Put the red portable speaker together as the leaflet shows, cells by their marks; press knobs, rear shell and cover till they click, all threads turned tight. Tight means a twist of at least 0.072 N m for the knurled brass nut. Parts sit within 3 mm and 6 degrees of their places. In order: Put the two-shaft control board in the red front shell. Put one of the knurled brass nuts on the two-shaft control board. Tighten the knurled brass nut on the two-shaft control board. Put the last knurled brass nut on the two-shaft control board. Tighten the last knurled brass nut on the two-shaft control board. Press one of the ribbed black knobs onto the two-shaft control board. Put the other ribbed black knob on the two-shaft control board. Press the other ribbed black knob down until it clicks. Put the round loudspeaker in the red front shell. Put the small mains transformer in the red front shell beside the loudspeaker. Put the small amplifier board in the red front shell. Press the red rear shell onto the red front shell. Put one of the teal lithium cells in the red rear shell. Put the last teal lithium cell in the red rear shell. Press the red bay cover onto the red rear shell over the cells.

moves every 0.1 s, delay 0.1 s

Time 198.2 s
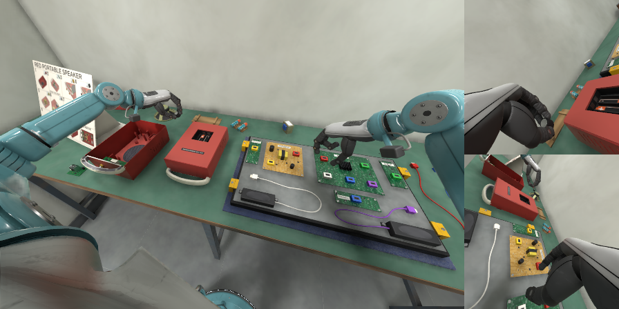C547 R567583333500600500445500584023t515521625i515574625m507543574e599567253 L442584393534588533439547437013t516469624i524442625m506440625e383558299 E529546

L506482465513497489500
L510484461514495488500
L516488459514494488500
L522493459513495487500
L526497461512497486500
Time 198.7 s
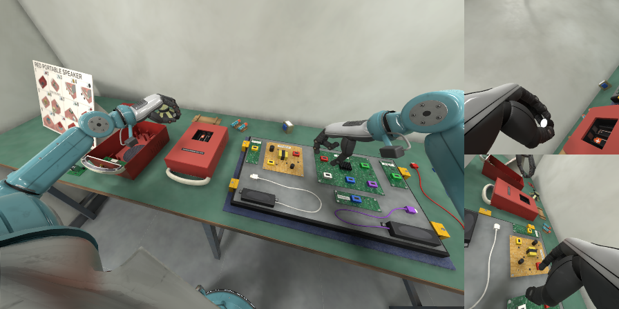C547 R567583333500600500445500584023t515521625i515574625m507543574e599567253 L448576374546569556455572447013t516469624i524442625m506440625e381576277 E529546

L530500464511498486500
L533502468511498485500t500485495
L534502471510498484500
L533503474508498483500
L533504477507498482500
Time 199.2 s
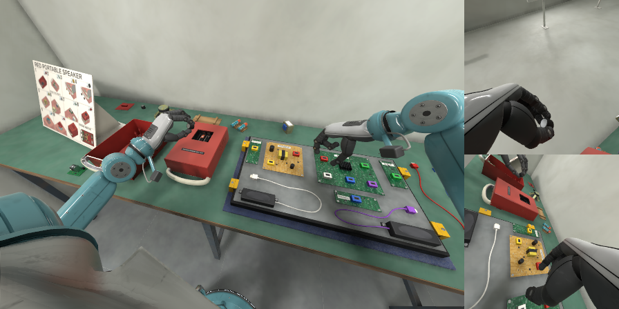C547 R567583333500600500445500584023t515521625i515574625m507543574e599567253 L465575357558541570481591462013t515469624i524442625m506440625e394595258 E529546

L529504481505498484500
L517503490
hold
L500500500500501500500
hold
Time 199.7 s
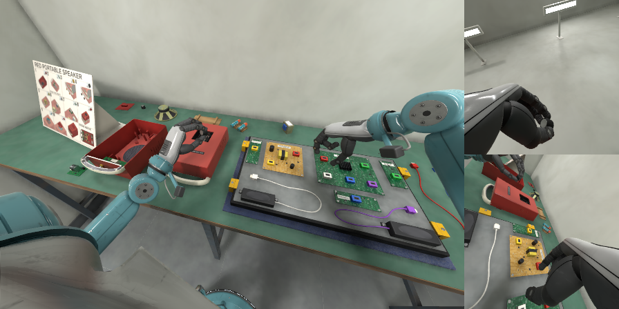C547 R567583333500600500445500584023t515521625i515574625m507543574e599567253 L475576351562527573498595468013t515469624i524442625m506440625e402601252 E529546

hold
L513502494501499492500
L525505487501498485500
L530506485500497482500
L530505486499497481500
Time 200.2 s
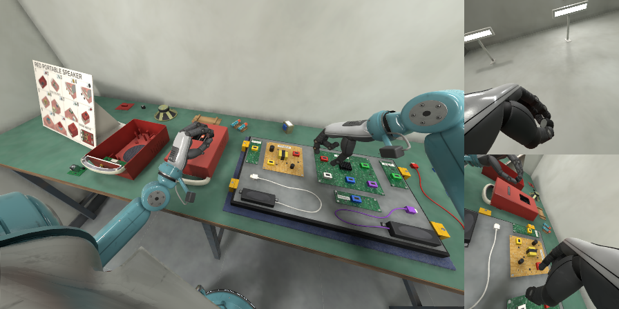C547 R567584333500600500445500584023t515521625i515574625m507543574e599567253 L481577348564517575512594469013t515469624i524442625m506440625e405603252 E529546

L528505487497497481500
L527505488495497482500e534513492
L525504489494498483500e531510495
L524504491493498483500e527508498
L522504492492498484500e525506501
